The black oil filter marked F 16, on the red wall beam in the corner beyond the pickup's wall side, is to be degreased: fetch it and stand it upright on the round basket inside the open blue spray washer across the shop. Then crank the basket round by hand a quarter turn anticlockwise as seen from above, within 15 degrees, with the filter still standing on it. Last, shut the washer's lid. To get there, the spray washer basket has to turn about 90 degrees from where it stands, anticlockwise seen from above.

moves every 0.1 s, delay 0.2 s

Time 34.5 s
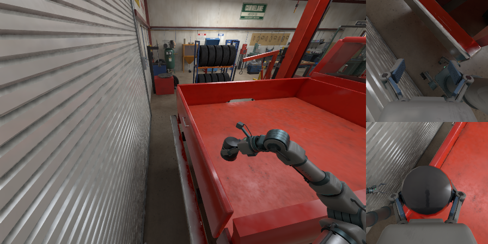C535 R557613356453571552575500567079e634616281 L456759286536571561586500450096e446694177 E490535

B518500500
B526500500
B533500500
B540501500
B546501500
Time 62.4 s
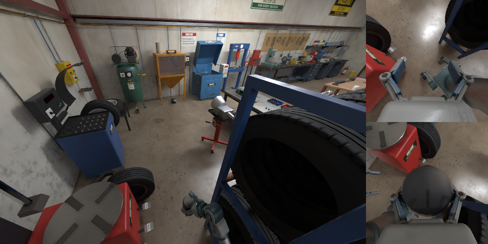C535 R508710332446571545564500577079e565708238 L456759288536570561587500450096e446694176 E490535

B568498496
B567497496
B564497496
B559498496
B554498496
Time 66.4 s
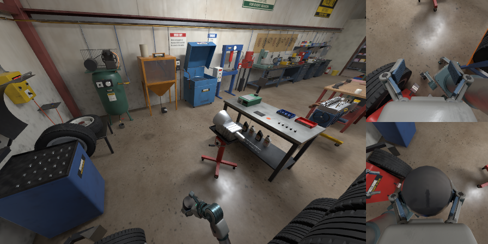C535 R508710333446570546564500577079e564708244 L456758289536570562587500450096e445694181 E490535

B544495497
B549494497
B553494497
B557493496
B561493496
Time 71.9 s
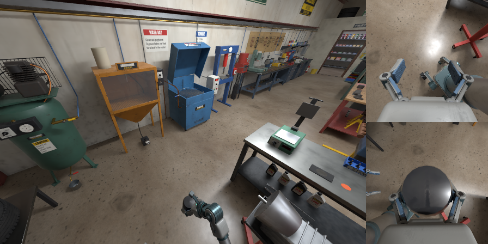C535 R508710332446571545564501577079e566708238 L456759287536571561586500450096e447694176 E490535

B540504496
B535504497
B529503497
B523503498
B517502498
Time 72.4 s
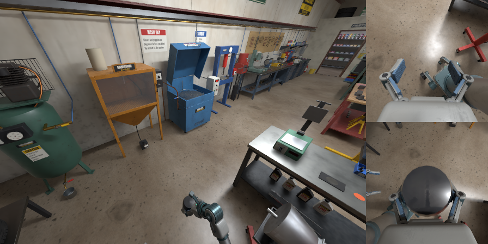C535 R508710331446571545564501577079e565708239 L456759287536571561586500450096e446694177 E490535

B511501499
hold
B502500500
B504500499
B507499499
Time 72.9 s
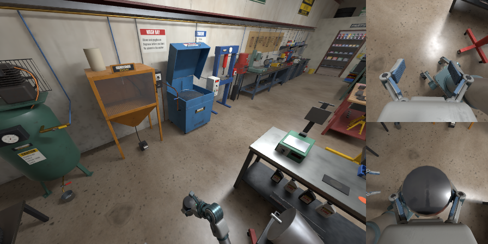C535 R508710331446571545564501577079e565708241 L456759287536571561586500450096e446694178 E490535

B511499499
B515499498
B518498498
B521498497
B524498497
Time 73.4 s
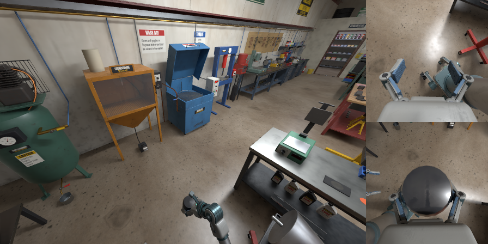C535 R508710332446571545564500577079e565708241 L456759288536570561587500450096e445694179 E490535

B528497497
B531497496
B534497495
B537497495
B540496495
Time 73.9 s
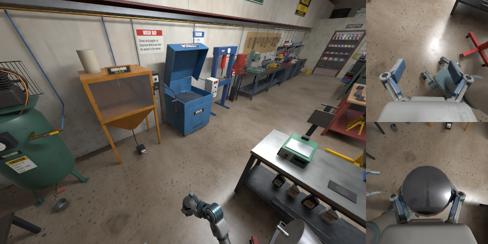C535 R508710332446571545564500577079e565708240 L456759288536570561587500450096e446694178 E490535

B543496495
B546495494
B549495494
B550495494
B553495493
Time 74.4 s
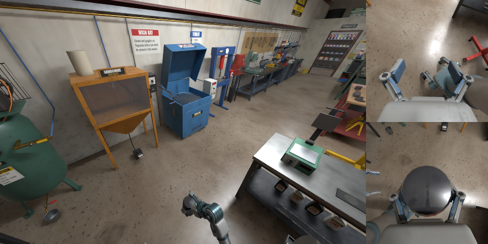C535 R508710332446571545564500577079e565708242 L456759288536570561587500450096e446694180 E490535

B556495493
B558494493
B560494492
B562494492
B564494492
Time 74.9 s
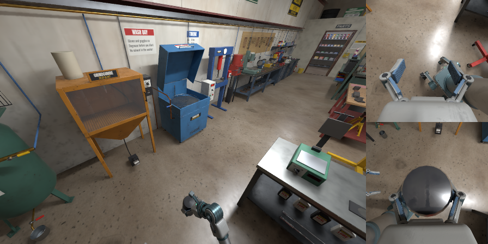C535 R508710332446571545564500577079e565708239 L456759288536570561586500450096e446694176 E490535

B566493492
B567493491
B568493491
B570493491
B572493491
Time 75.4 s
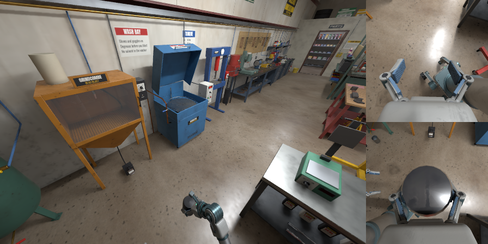C535 R508710332446571545564500577079e565708238 L456759287536570561586500450096e446694176 E490535

B573493491
B573493491
B573493491
B574493491
B575492491
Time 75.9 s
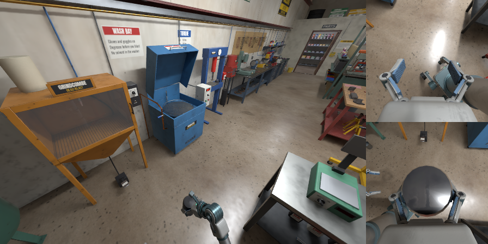C535 R508710332446571545564501577079e565708238 L456759287536571561586500450096e446694175 E490535

B575492490
B574492490
B574493491
B574493491
B574493490
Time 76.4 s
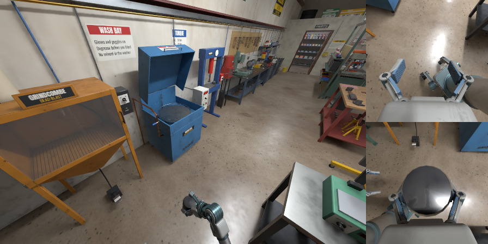C535 R508710332446571545564501577079e565708237 L456759287536571561586500450096e446694175 E490535

B574492490
B573493491
B572493491
B571493491
B569493491
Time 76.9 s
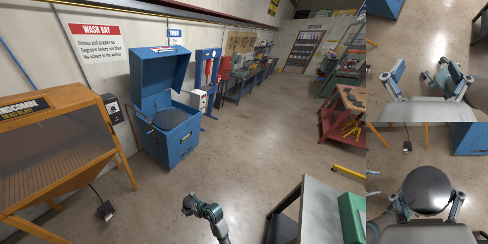C535 R508710332446571545564501577079e565708238 L456759287536571561586500450096e446694175 E490535

B568493492
B567493492
B566494492
B563494492
B561494492
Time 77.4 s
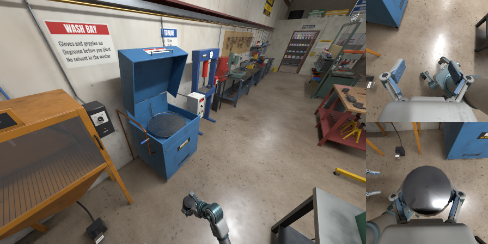C535 R508710332446571545564500577079e565708238 L456759287536570561586500450096e446694176 E490535

B559494492
B558494493
B555494493
B553495493
B550495494
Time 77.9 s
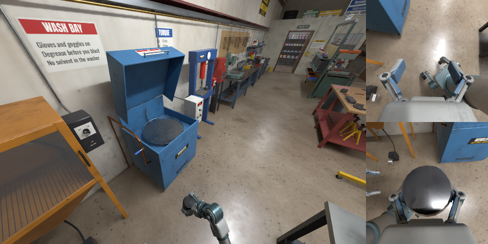C535 R508710332446571545564500577079e565708239 L456759287536570561586500450096e446694176 E490535

B548496494
B545496494
B542496495
B539496495
B536496495
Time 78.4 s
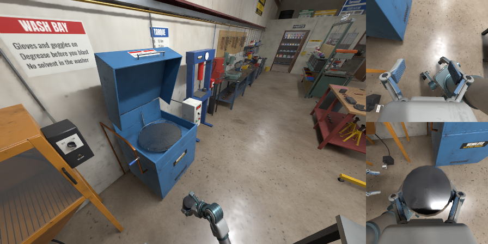C535 R508710332446571545564501577079e564708241 L456759287536571561586500450096e445694179 E490535

B533497496
B530497496
B527497497
B524498497
B520499497
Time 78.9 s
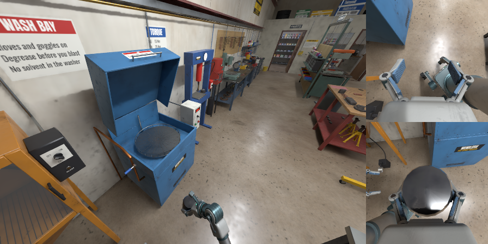C535 R508710332446571545564501577079e565708240 L456759287536571561586500450096e446694177 E490535

B517499498
B514498499
B510499499
B506499499
B503500499
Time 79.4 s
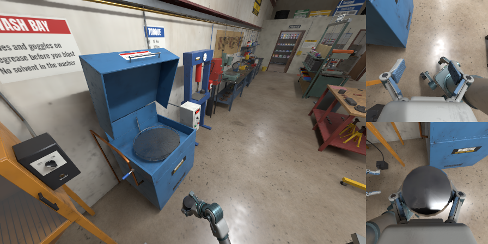C535 R508710332446571545564501577079e565708241 L456759287536571561586500450096e446694178 E490535

hold
hold
hold
hold
hold
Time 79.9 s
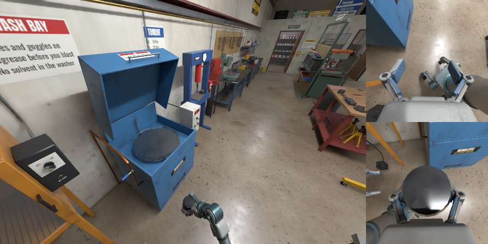C535 R508710332446571545564500577079e564708242 L456759287536570561586500450096e445694180 E490535

B502499502
B507496508
B515492515
B522488523
B529484531
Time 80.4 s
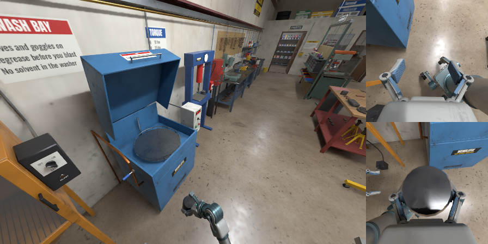C535 R508710333446571546564500577079e565708242 L456759288536570562587500450096e446694181 E490535

B536480537
B542478543
B547476548
B552474553
B556472557
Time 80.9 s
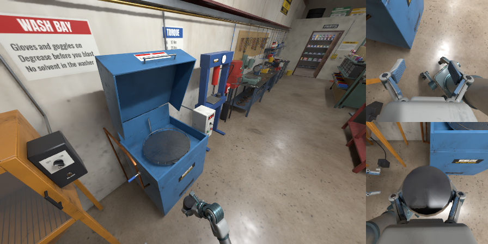C535 R509710333446571545564500576079e566708243 L457759288536570562586500450096e447694181 E490535

B559471561
B561470563
B562470563
B562470563
B561470563
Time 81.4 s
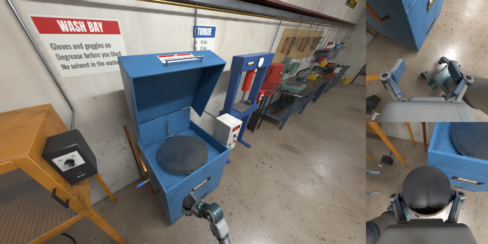C535 R507710332446571545564501577079e563708237 L455759287536570561586500450096e442694177 E490535

B559470561
B557472558
B554473555
B549475550
B543478545
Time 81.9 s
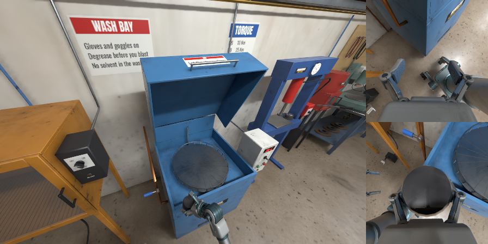C535 R507710332445571545564501577079e563708241 L455759287535571561586500450096e444694179 E490535

B537481539
B531483533
B525486526
B518491518
B510495511
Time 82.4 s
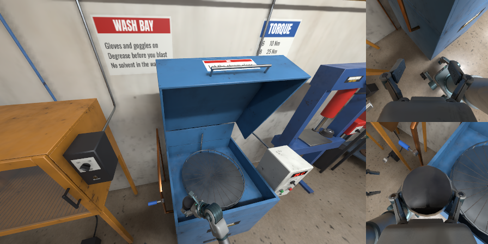C535 R507710331446571545564501577079e562708238 L455759287536571561586500450096e442694177 E490535

hold
hold
hold
hold
hold
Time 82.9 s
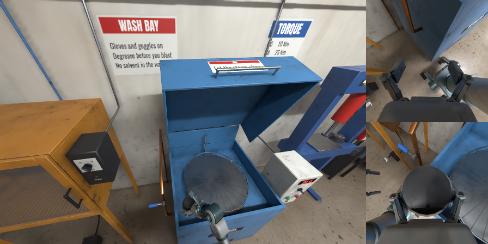C535 R507710331446571545564501577079e563708241 L455759287536571561586500450096e444694179 E490535

hold
hold
hold
hold
hold
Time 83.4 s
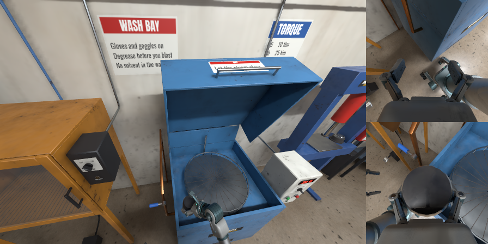C535 R508710332446571545564501577079e565708242 L456759287536570561587500450096e445694179 E490535

E496501
E479505
E455509
E440512
E447510
hold
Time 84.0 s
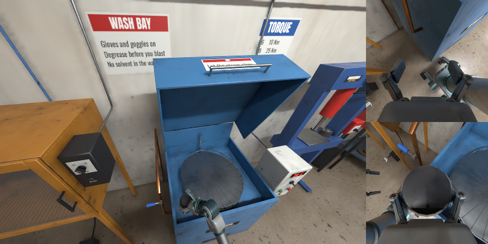C536 R500710332442571541558500581079e563708247 L451758284531570564590500457096e449694176 E486536

hold
hold
hold
hold
hold
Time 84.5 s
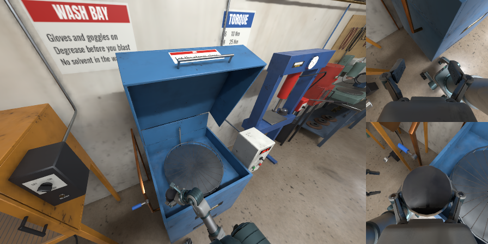C538 R481709331436571530542501591079e559707258 L442758274519570568597500474096e460693167 E475538

hold
R508498511500502500500
R516499525500505500500
R522500535500506500500
R525500540500508500500
R527499543501509500500e502499520
R527499543501509499500e501498520
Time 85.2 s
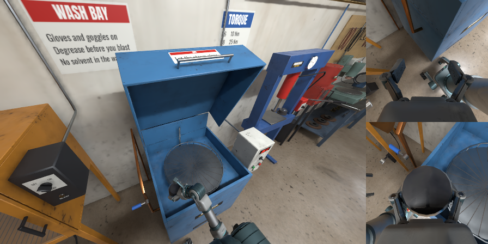C538 R487709341438571533547501588079e561707264 L442758274519570569597500474096e460693168 E475538

R527500542501508499500e502497522
R527500542500508500500e502496523
R527500543500509500500e502496523
R527499543501509499500e502495524
R527499542501508499500e502494524
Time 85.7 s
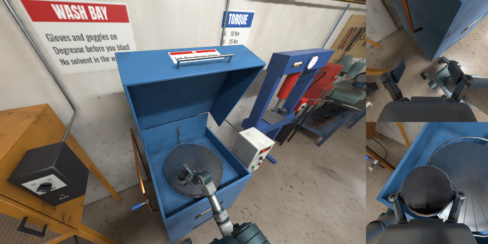C538 R501710364443571542560501580079e562706275 L442758274518571568597500474096e460693167 E475538

R527499541501508500500e501493524
R525498539501508500500
R522498534500508499500
R518498528500506499500
R513498520501504499500
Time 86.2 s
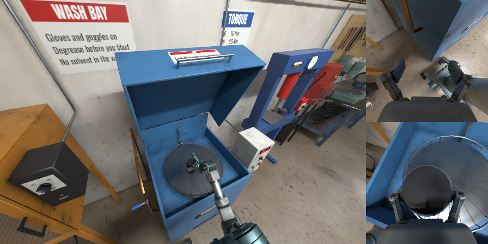C538 R515711388450570550572501570079e563702289 L442757274518571568597500474096e459693167 E475538

R507498510501503499500
hold
R499497498
hold
hold
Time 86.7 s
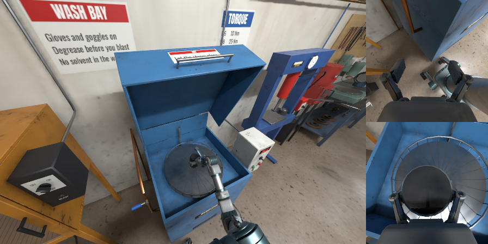C538 R521711398455571554577500564079e563699295 L442757274518571568597500474096e459693167 E475538

hold
hold
R499497497
hold
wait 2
R500499499 L500500499
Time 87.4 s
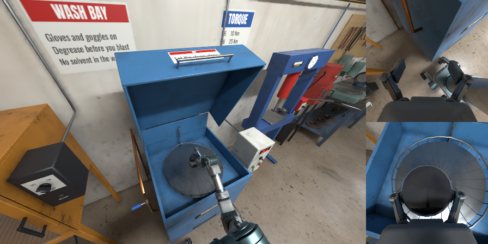C538 R521711397455571554577500564079e563700294 L442757274518571568597500474096e459693167 E475538

R500503499e511502502 L500504499e495506499
R500508498e519506504 L500510499e492512497
R500514497e520511504 L499515499e492517497
R500518498e519513504 L499519499e493520498
R500523498e517514503 L500524498e492521499
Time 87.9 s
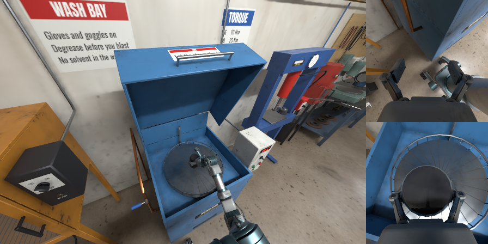C538 R521711397455571554577500564079e567697295 L442758274518571568597500474096e458692166 E475538

R500522498e514515502 L500523499e493521499
R499520498e511515503 L499522499e495521500
R499518498e509515503 L499521498e496521500
R500516499e508516503 L500518499e497520499
R500516499e507516503 L500517499e498520499
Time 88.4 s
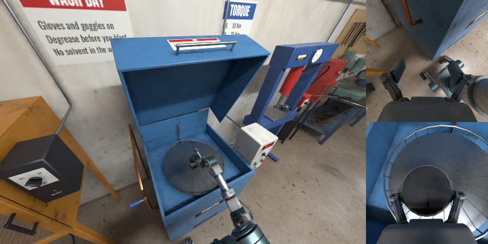C538 R521713397455571554577500564079e576695296 L442759274518571568597500474096e454693165 E475538

R500517498e507516503 L500519499e498520500
R500518498e507516502 L500520498e497520500
R500517498e507516503 L499518498e498520500
R500518498e507516503 L499519499e497520500
R500518499e507516503 L500520499e497520500
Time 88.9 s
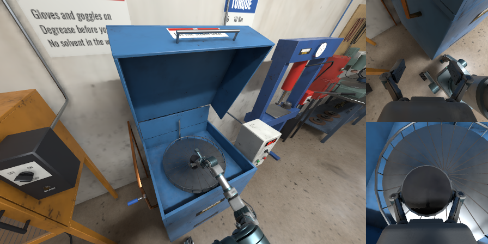C538 R522713396455571554577500564079e580692296 L442759273518571568597500474096e453692164 E475538

R500517499e506516503 L500518499e498520500
R500516498e506516503 L500518499e498520500
R500516498e507515503 L500519499e498520500
R500518498e507515504 L499519498e497520500
R500516499e508514505 L499517499e498519499
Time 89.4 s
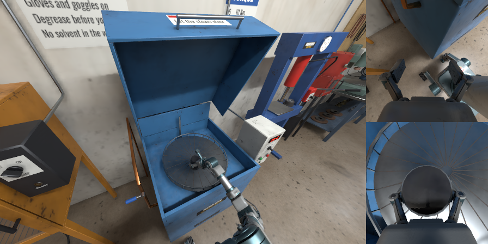C538 R523713394455571554577500564079e585690296 L443759271518571568597500474096e452691162 E475538

R500511499e508513506 L500513499e499519499
R499505499e507507505 L500507499e499512499
Re505499504 L499501499e498504500
hold
hold
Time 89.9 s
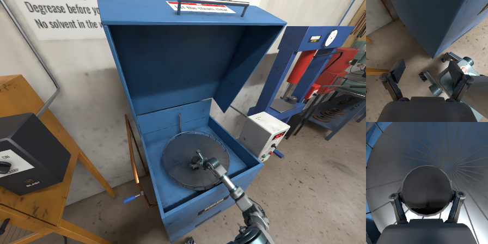C538 R524711392455571554577500564079e590688296 L444757268518570569597500474096e452692158 E475538

hold
R500498498
R500498498
R500500498
R500503499
R500504499
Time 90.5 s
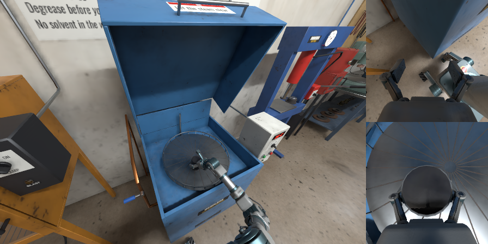C538 R524711392455571554577500564079e591687296 L444758269518571568597500474096e452692159 E475538

R500503498
R500503498
R499503498
R499503499
R500497499
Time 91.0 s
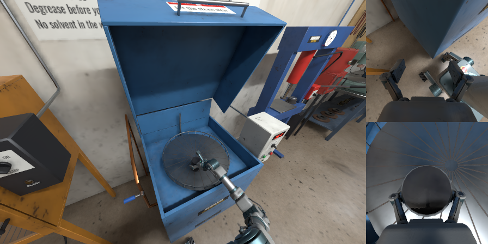C538 R524714392455571554577500564079e590688295 L444758269518571568597500474096e452692159 E475538

hold
hold
hold
hold
hold
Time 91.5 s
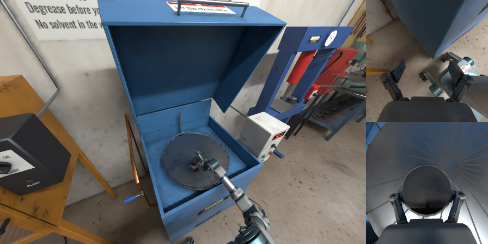C538 R524715392455571554577500564079e591688295 L444758269518571568597500474096e452692159 E475538

R499498499500500500517
hold
hold
R500499498
R500498498
R503486495
